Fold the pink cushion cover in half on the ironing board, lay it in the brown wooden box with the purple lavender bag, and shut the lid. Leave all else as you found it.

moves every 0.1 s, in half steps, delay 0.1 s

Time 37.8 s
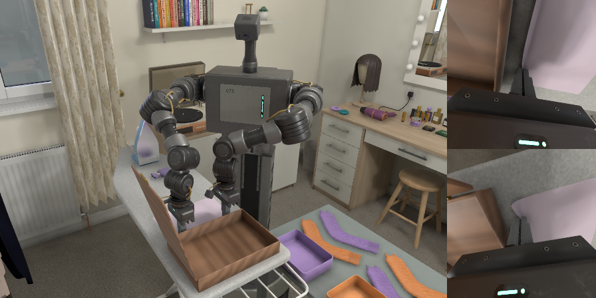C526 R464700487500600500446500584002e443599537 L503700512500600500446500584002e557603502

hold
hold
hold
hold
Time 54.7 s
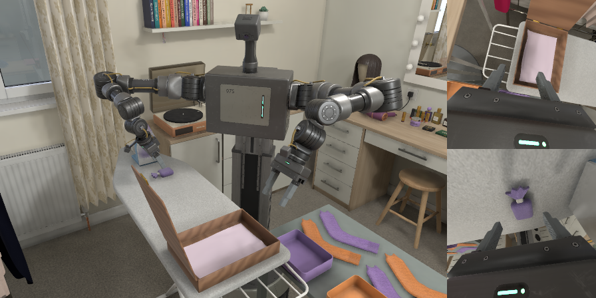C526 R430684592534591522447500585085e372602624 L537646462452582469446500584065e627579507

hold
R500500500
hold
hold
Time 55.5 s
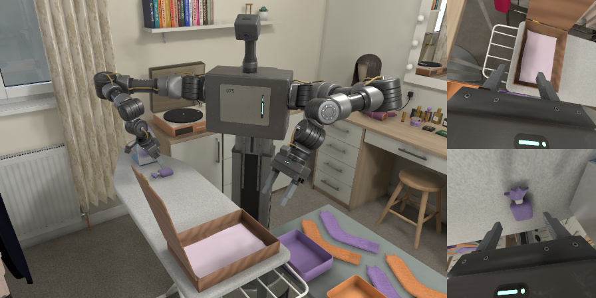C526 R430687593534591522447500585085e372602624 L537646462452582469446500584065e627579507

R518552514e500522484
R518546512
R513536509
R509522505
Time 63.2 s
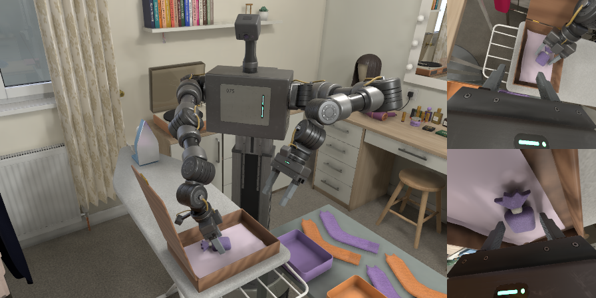C526 R498696471540591505487500599072e468615534 L537646462452582469446500584065e627579507

hold
R500466500 L467480492496500504500
R498430502 L432460484495500509500
R486406516 L405446479493500511500
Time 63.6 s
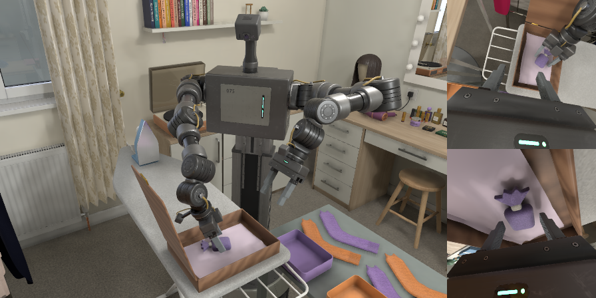C526 R499692471540591505487500599072e467613534 L533644461450580468446500584065e626579507

R470408536 L401444479491500511500
R452424558502500500500 L401442477491500513500e432480488
R441448577502500500500 L405444477491500513500e433480492
R434464588 L407444477491500513500e429484492
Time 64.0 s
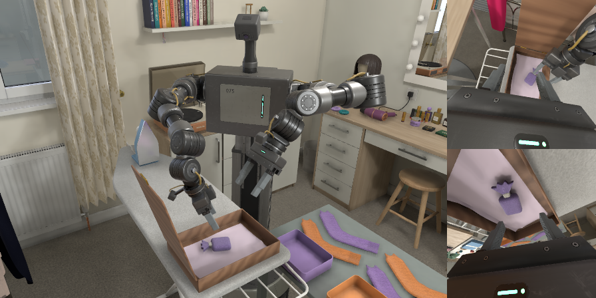C526 R492676479540591505487500599072e450597536 L514632456444575464446500584065e612575504

R432470589 L405444479491500513500e429488494
R430472591 L405442479491500513500e427488497
R430474593 L407444479491500513500e425490499
R430474593 L407444477491500513500e422490501
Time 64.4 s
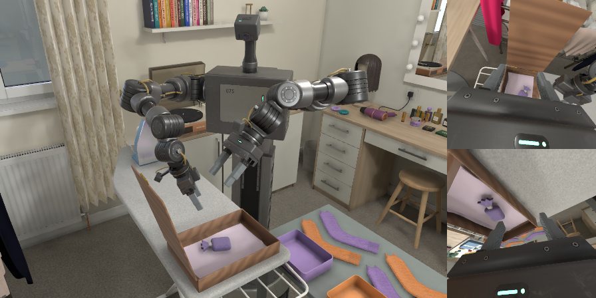C526 R480670495540591505487501599072e423591546 L497623452438568461446500584065e598572503

R432476589 L405444477491500513500
R437478584 L407444477491500513500
R444482573 L407444477491498513500
R467488544 L413446478491498513500
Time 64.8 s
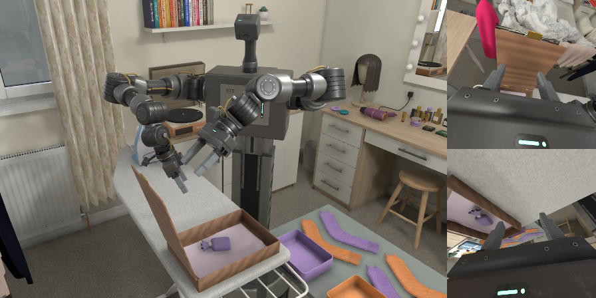C526 R465665514540591504487501599072e404588560 L475610447432559457446499584065e581571504

R488496520 L421452481491500511500
L452470488
hold
hold
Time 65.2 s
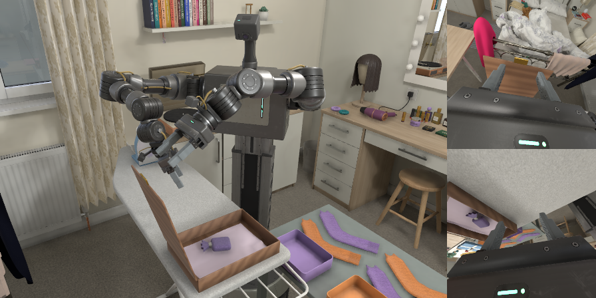C526 R462664518540591505487500599072e399587565 L462602444429554455446500584065e566571507

hold
hold
R498500500
hold
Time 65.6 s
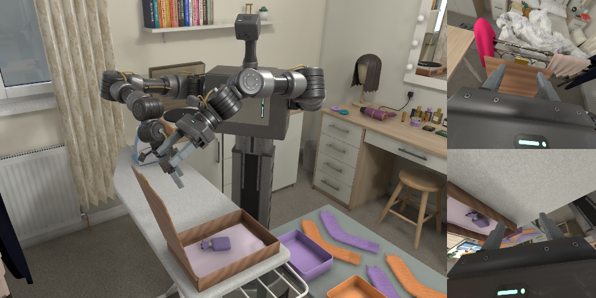C526 R463663518540591505487500599072e399587565 L462602444429553454446500584065e566571507

R498500498
R498500498
hold
hold
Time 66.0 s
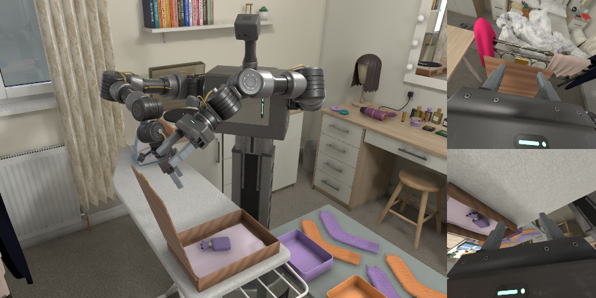C526 R462664518540591505487500599072e399587565 L462602444429553454446500584065e566571507

hold
L478514486500500500497
L459528475500500500495
L444540466
L444540466
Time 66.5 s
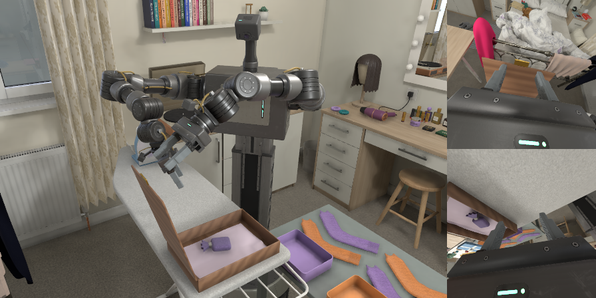C526 R462663518540591505487500599072e399587565 L459605442429554454446500584060e560574507

L455534473
L470522481
L487510489
L496502496
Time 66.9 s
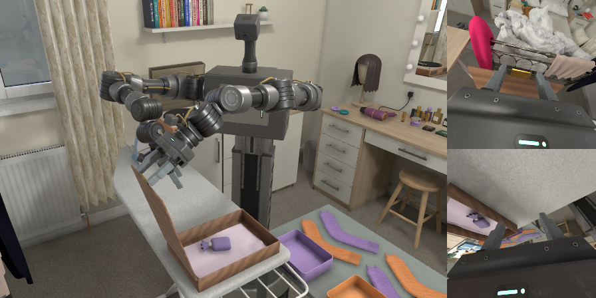C526 R462664518540591505487500599072e399587565 L449612436429554455446500584060e543582513

hold
L500500500500500502475
hold
hold
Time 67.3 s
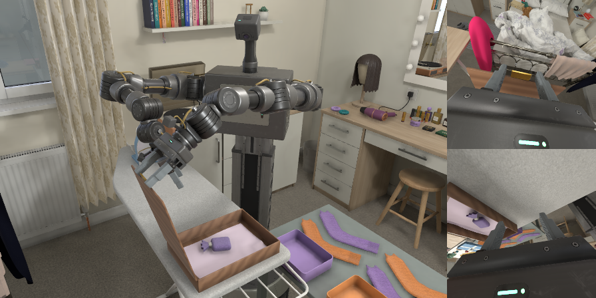C526 R462664518540591505487500599072e399587565 L448612435429553454446500584060e541583514

hold
hold
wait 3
L526494515500500498500
L554488532
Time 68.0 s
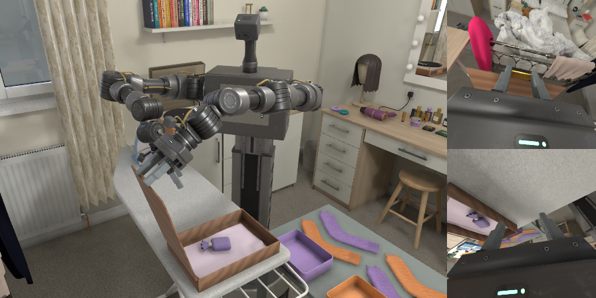C526 R462664518540591505487500599072e399587565 L448612435428553455446499584040e541583513

L581484551502500498500
L594486559504502498500
L598494563504502496500
L596502561
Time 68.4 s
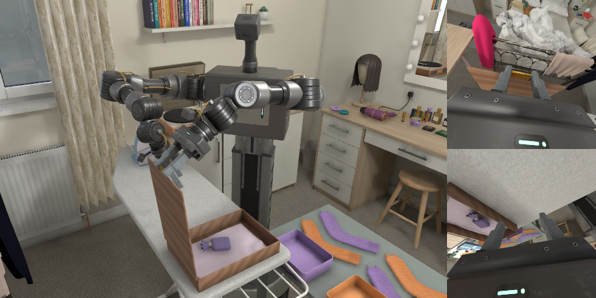C526 R462664518540591505487500599072e399587565 L462609444429554454446500584040e566577504

L594510561504500496500e614488491
L594516561e606490498
L594526561e601496502
L594532559502502496500e597508503
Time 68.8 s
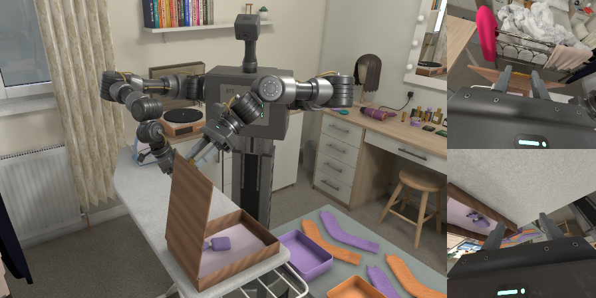C526 R462664518540591506487500599072e399587565 L481611456430556455446500584040e590575501

L589540558504502496500e589512506
L585548556504500496500
L583558557504500496500
L581564553
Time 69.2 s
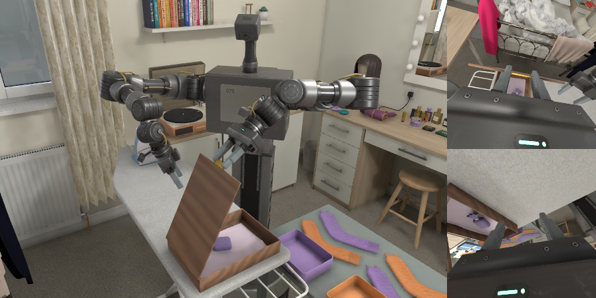C526 R462664518540591505487500599072e399587565 L499619467431557456446500584040e609577502

L576570547504502496500
L570576546
L565584543504500496500e558544511
L561590539e552548512
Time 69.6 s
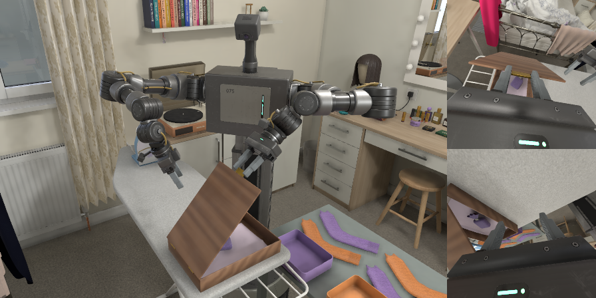C526 R462664518540591505487500599072e399587565 L515632477432559457446500584040e624585504

L555596536504500496500
L548598531
L541602527
L537604522502500498500
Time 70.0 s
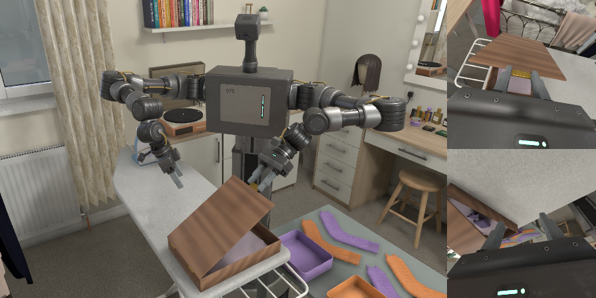C526 R462664518540591505487500599072e399587565 L526651485434561457446500584040e634597507

L530608519504500496500
L524608515e524574515
L518596512502500498500
L513580509502500498500
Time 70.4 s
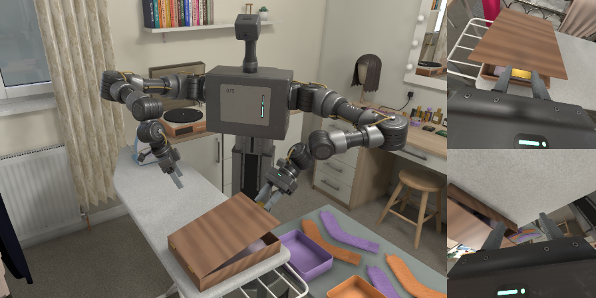C526 R462664518540591505487500599072e399587565 L533672489435563458446500584040e640613510

L509560505
L504548502
L502530502
hold
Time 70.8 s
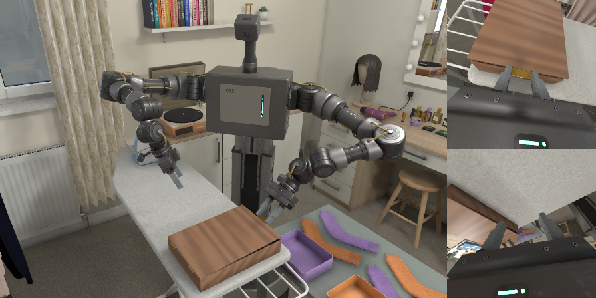C526 R462664518540591505487500599072e399587565 L534685490435564458446500584040e642624513

hold
L500500500502500498525
hold
hold
